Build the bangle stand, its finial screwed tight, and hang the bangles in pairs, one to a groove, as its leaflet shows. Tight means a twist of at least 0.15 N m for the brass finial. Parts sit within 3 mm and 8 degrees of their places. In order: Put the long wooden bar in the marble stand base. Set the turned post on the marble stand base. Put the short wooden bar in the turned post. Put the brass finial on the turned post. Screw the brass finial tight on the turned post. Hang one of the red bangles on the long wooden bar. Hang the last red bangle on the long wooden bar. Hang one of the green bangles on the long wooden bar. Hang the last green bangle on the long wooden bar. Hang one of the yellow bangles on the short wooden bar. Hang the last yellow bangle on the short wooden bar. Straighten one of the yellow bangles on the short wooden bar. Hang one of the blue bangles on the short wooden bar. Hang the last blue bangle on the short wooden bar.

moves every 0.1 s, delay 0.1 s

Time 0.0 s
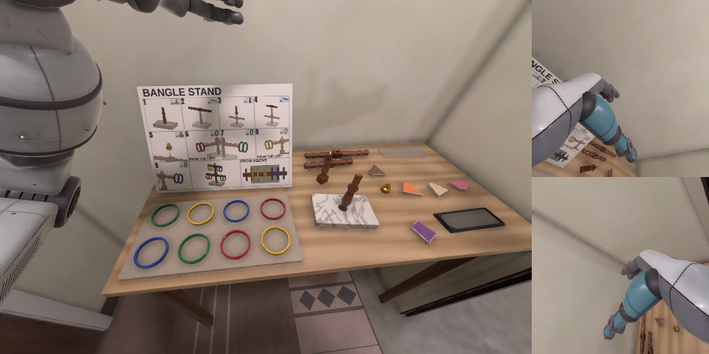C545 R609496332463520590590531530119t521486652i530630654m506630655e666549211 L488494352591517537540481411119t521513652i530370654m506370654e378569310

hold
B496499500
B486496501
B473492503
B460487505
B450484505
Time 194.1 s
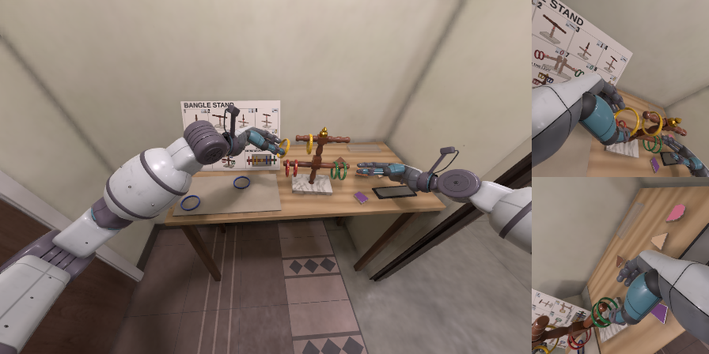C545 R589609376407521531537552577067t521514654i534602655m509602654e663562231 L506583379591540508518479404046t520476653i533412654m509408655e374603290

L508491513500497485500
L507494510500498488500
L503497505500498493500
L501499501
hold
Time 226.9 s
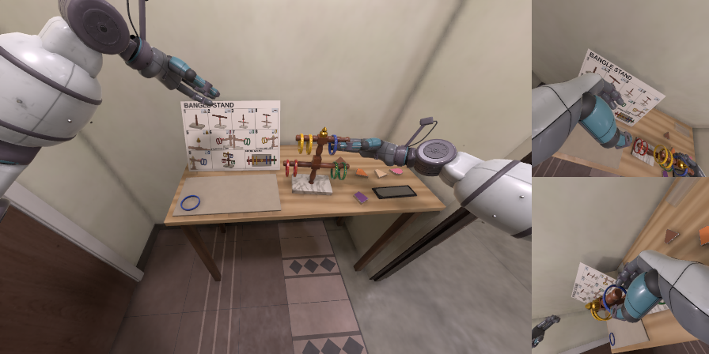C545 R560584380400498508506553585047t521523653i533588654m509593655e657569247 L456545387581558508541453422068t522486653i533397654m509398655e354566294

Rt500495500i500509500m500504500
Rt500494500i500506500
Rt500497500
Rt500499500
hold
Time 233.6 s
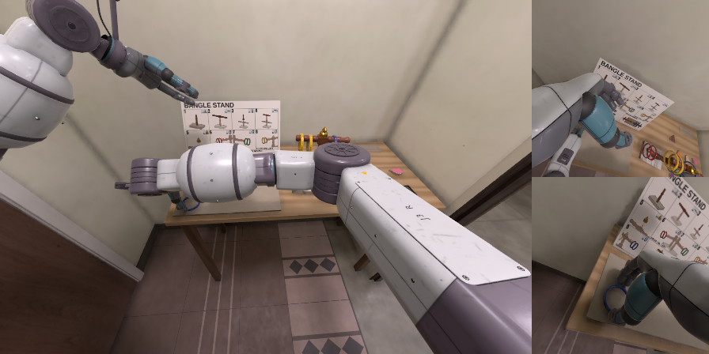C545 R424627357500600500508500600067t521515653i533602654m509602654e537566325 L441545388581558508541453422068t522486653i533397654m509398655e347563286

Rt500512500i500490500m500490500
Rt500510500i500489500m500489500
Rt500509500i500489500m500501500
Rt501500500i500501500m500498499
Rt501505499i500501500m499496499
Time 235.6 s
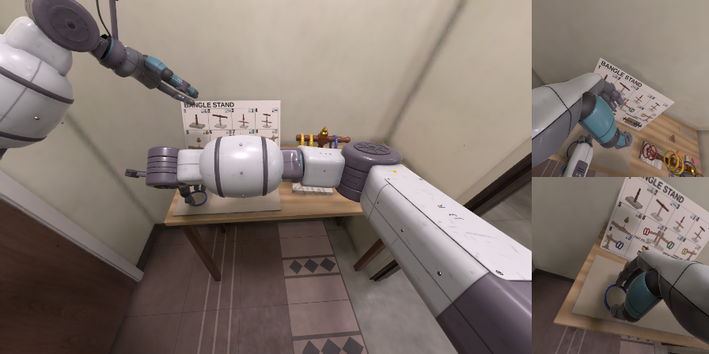C545 R436617354486599499514503599047t521525653i533590654m508595655e556566325 L441545388581558508541453422068t522486653i533397654m509398655e347563286

R553485490498507515500e569514481
R552485493497507515500e568512477
R552485495497507514500e566510473
R553484497498506513500e564507469
R553485498498506513500e563505465
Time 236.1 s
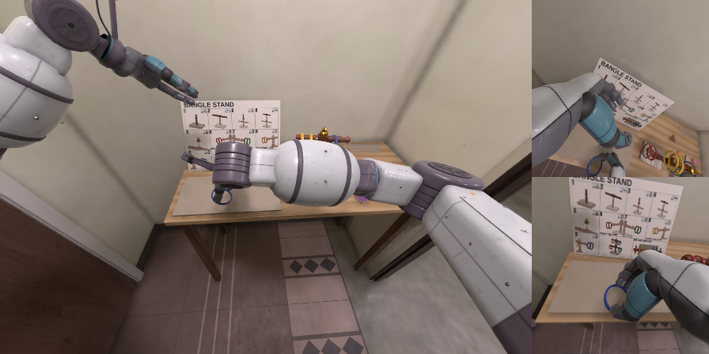C545 R463608349459591500525511596047t521525653i533590654m508595655e593573314 L441544388581558508541453422068t522486653i533397654m509398655e347563286

R552485498498506513500e561503461
R551484499498505513500e558500458
R551484501498505513500e556497455
R552485501498506512500e553495452
R552484501498506512500e549491450
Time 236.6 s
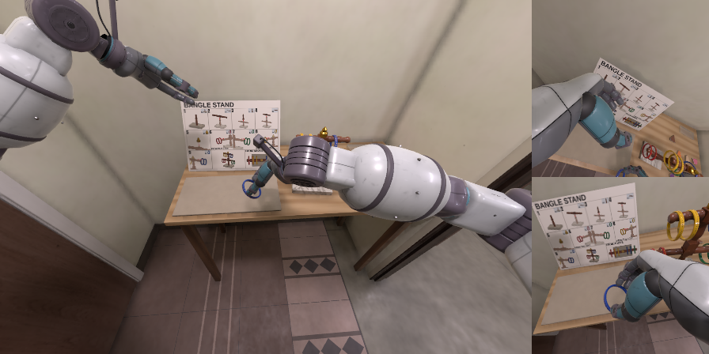C545 R491598349438578503531521593047t521525653i533590654m508595655e626573292 L441545388581558508541453422068t522486653i533397654m509398655e347563286

R551484502499505512500e546487449
R551484502499505512500
R551484502498505512500
R551485502498505512500
R551484503499506512500e531478446
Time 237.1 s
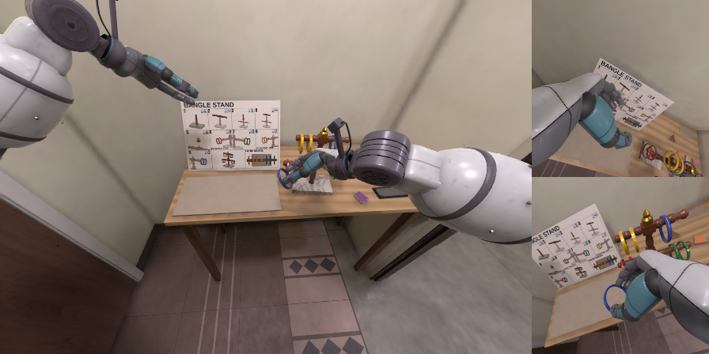C545 R518589349423563509535531589047t521525653i533590654m508595655e650567264 L441545388581558508541453422068t522486653i533397654m509398655e347563286

R551484504499506512500e527475448
R551485504499505512500e522475450
R551487505499505512500e517476454
R551486508499505512500 L500500500
R550488510498505512500
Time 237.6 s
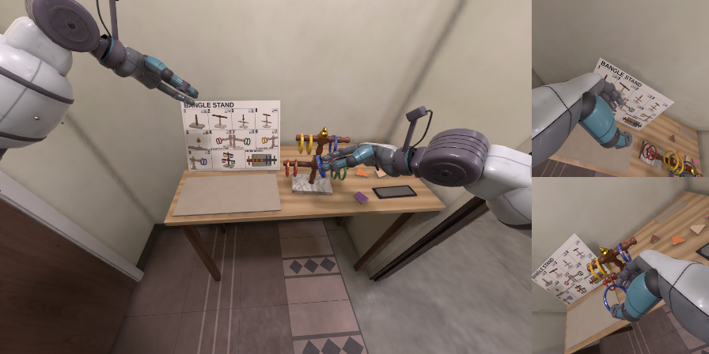C545 R545580352412544516535540584047t521525653i533590654m508594655e663554237 L441545388581558508541453422068t522486653i533397654m509398655e347563286

R550490514498506512500
R548492520499506511500
R544496526499505510500
R533503535499504508500
R522509541500503505500
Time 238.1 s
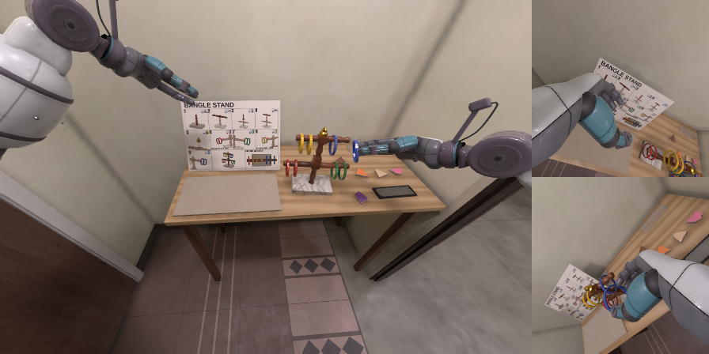C545 R571574361406525524534550580047t521525653i533590654m508594655e666548224 L441544388581558508541453422068t522486653i533397654m509398655e347563286

R510512537500501503500e493516527
R503510528
R499505515
R499502504500501499500
hold
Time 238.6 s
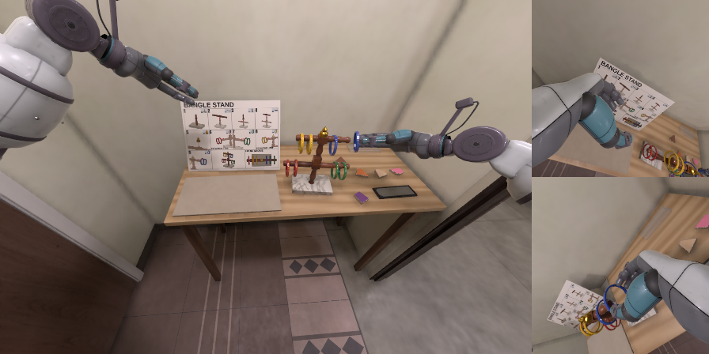C545 R578578378405520525532552579047t521525653i533590654m508594655e663555235 L441545388581558508541453422068t522486653i533397654m509398655e347563285

hold
hold
hold
hold
R495501500501497504500
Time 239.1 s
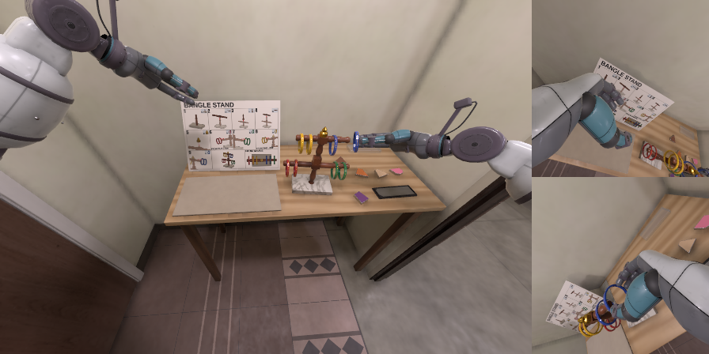C545 R578578378406521526533552579047t521525653i533590654m508594655e663555235 L441545388581558508541453422068t522486653i533397654m509398655e347563286

R489502501501494508500
R483506503502492510500
R480507505502491512500
R482508504502492511500
R487508503501494508500
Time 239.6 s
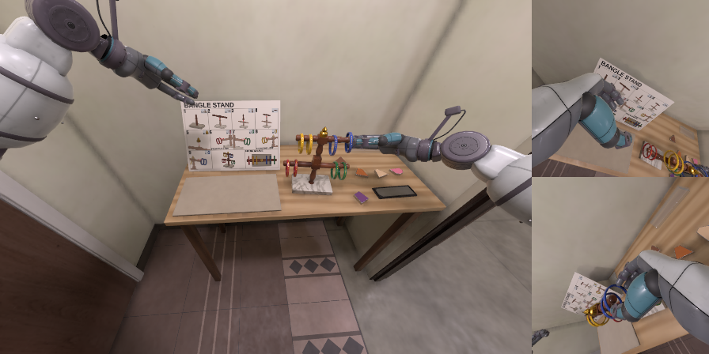C545 R571579378401507515516553583047t521525653i533590654m508594655e660564240 L441545388581558508541453422068t522486653i533397654m509398655e347563286

R493509501501497504500
R497509500t501511498
R500505500500500501500t501507499i500499500m500495499
Rt501499500i500505501m501500500
Rt500493500i501508501m501503500
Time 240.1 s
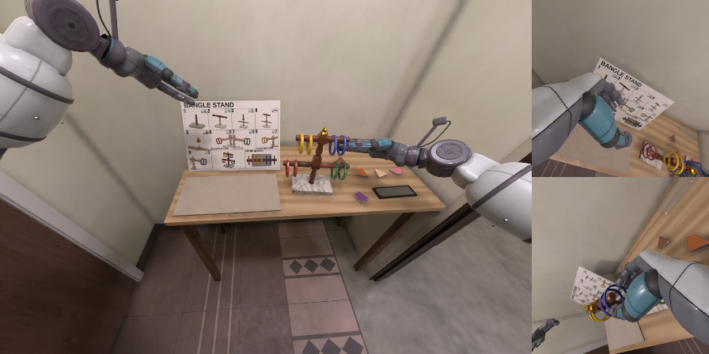C545 R567583379400499510507553584047t521525653i533590654m508595655e657571242 L441545388581558508541453422068t522486653i533397654m509398655e347563286

Rt500492500m501504500
Rm500504500
Rt500497500
hold
hold
